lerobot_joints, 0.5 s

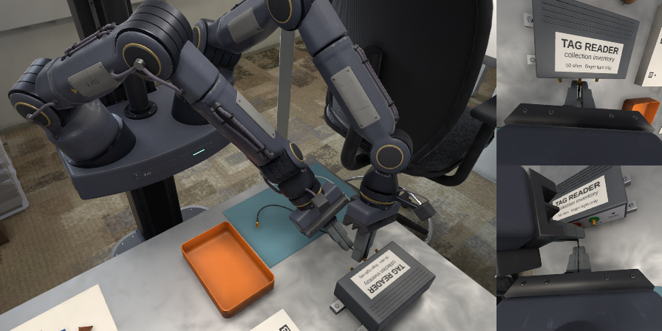R joints -37 74 -3 81 68 -19 147, 574 182 41, 62 31 -72, 0 -92 -39, 1. L joints -11 59 -30 75 35 43 152, 612 185 45, 17 -29 -94, 0 -96 29, 7. Torso joints 535. Base. Camera 835 -236 662, -62 42 -66, 58 82 -2
{"right_j1.pos": -37.3, "right_j2.pos": 73.6, "right_j3.pos": -2.9, "right_j4.pos": 80.7, "right_j5.pos": 67.6, "right_j6.pos": -18.6, "right_j7.pos": 147.0, "right_grip.pos": 0, "left_j1.pos": -11.2, "left_j2.pos": 59.4, "left_j3.pos": -30.3, "left_j4.pos": 75.4, "left_j5.pos": 34.8, "left_j6.pos": 43.4, "left_j7.pos": 152.0, "left_grip.pos": 7, "t1.pos": 535.3, "forward.pos": 0.0, "left.pos": 0.0, "turn_left.pos": 0.0}

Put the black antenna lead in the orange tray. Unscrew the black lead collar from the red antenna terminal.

{"right_j1.pos": -37.3, "right_j2.pos": 73.5, "right_j3.pos": -2.9, "right_j4.pos": 80.8, "right_j5.pos": 67.4, "right_j6.pos": -18.7, "right_j7.pos": 147.2, "right_grip.pos": 0, "left_j1.pos": 16.2, "left_j2.pos": 66.3, "left_j3.pos": -10.7, "left_j4.pos": 63.1, "left_j5.pos": 53.7, "left_j6.pos": 67.8, "left_j7.pos": 133.0, "left_grip.pos": 20, "t1.pos": 535.2, "forward.pos": 0.0, "left.pos": -0.1, "turn_left.pos": -0.1}
